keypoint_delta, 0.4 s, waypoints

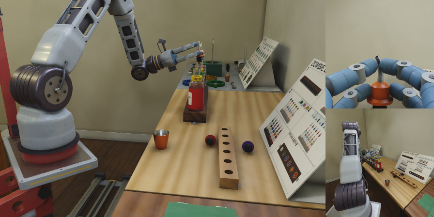R 135 128 1153, 92 -35 -15, -19 -10 -98, 1, tips 18 -10 143, 18 8 143, -18 18 146, -18 -18 146. Base. Camera 400, 0 31 95, 100 1 0

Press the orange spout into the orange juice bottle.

R499504501502500506499500490t500495502i500506503m500495499r500505499 B500500500
